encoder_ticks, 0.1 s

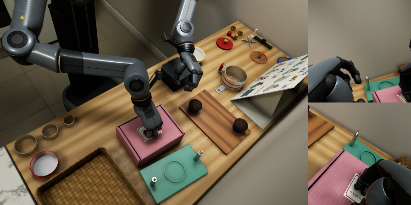R joints 40 59 -47 97 50 -69 63, 635 -273 94, -17 15 -97, 94 -29 -21, 24, tips 17 26 124, 25 67 124, 6 66 124, -14 67 121. L joints 73 38 -90 88 1 -25 125, 656 -120 179, 19 -58 -79, -92 18 -36, 16, tips 17 -24 107, 26 -69 109, 6 -44 75, -13 -41 67. Torso joints 726. Base. Camera 820 -635 819, -26 51 -82, 78 62 13
2508,2722,1510,3150,2618,1258,2763,24,17,26,124,25,67,124,6,66,124,-14,67,121,2877,2482,1020,3049,2057,1764,3469,16,17,-24,107,26,-69,109,6,-44,75,-13,-41,67,726,0,0,2048

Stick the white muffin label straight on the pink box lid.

2511,2722,1512,3150,2627,1250,2760,26,17,26,124,26,68,125,6,69,125,-15,69,121,2877,2482,1020,3046,2058,1767,3469,16,17,-24,107,26,-69,109,6,-44,75,-13,-41,66,726,0,0,2048
